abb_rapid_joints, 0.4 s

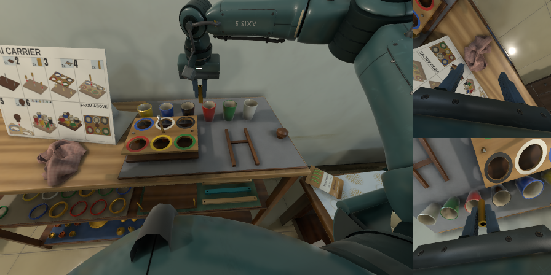R joints 112 23 -106 81 -81 83 -110, 556 -113 948, 21 -6 -98, 26 97 0, 14. L joints 103 66 -72 95 -82 111 -119, 444 367 1036, 12 -6 -99, -48 87 -11, 70. Torso joints 282. Base. Head -14 46. Camera 107 -20 1211, 67 -17 -72, -25 -97 0
T_ROB_R: MoveAbsJ [111.9,23.4,-105.6,81.1,-81.0,82.7,-109.6], vmax, fine, tool0;
T_ROB_R: g_MoveTo 14.4;
T_ROB_L: MoveAbsJ [103.0,65.9,-72.2,95.5,-81.7,111.3,-118.5], vmax, fine, tool0;
T_ROB_L: g_MoveTo 70.3;
Set_torso [281.5];
Set_base [0.0,0.0,0.0];
Set_head [-14.2,45.9];

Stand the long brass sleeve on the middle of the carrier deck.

T_ROB_R: MoveAbsJ [113.6,11.3,-103.2,79.3,-78.0,83.6,-102.9], vmax, fine, tool0;
T_ROB_R: g_MoveTo 0.0;
T_ROB_L: MoveAbsJ [103.0,65.9,-72.3,95.5,-81.7,111.2,-118.5], vmax, fine, tool0;
Set_base [0.0,-0.1,0.0];
